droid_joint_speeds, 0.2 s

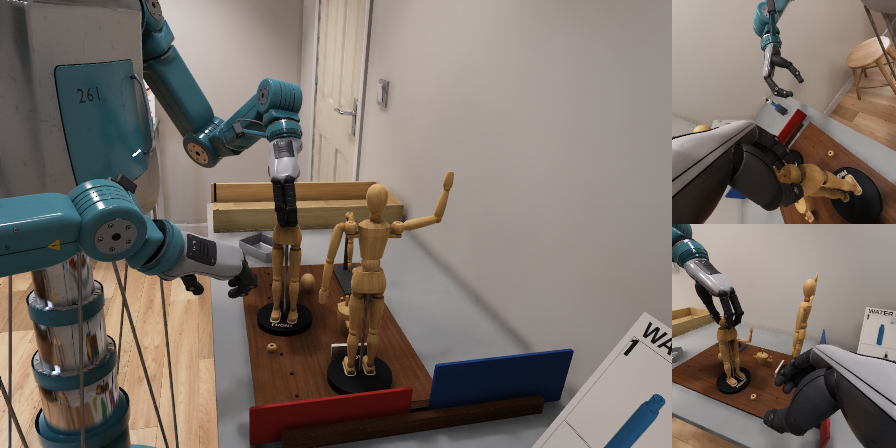R joints 10 54 -36 123 57 -42 34, 345 -133 983, -19 54 -82, 94 34 0, 33, tips 15 23 125, 24 71 126, 6 71 125. L joints 20 22 -26 120 45 -87 -31, 390 99 1011, 14 5 -99, -31 95 0, 24, tips 15 -25 125, 24 -64 126, 6 -64 126. Torso joints 438. Base. Camera 585 -727 1333, -12 92 -36, 99 15 6

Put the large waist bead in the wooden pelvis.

[0.00, 0.00, 0.00, 0.00, 0.00, 0.00, 0.00, 0.65, 0.000, 0.000, 0.000, 0.000, 0.000, 0.000, 0.000, 0.000, 0.000, 0.00, 0.00, 0.00, 0.00, 0.00, 0.00, 0.00, 0.70, 0.001, 0.013, 0.001, 0.000, -0.011, 0.001, 0.000, -0.012, 0.001, 0.000, 0.000, 0.000, 0.00]
